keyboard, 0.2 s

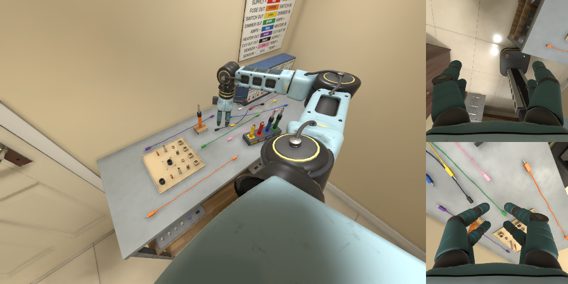R 47 448 513, -4 100 0, -8 0 -100, 23, tips 19 -19 131, 19 20 131, -19 19 131, -19 -20 131. L -433 291 -79, 0 100 0, 62 0 78, 112, tips 19 66 131, 19 -66 131, -19 -66 131, -19 66 131. Base. Head -52 50. Camera 619, 0 76 65, 100 0 0

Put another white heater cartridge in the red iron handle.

R> a44 f12 s12 l1
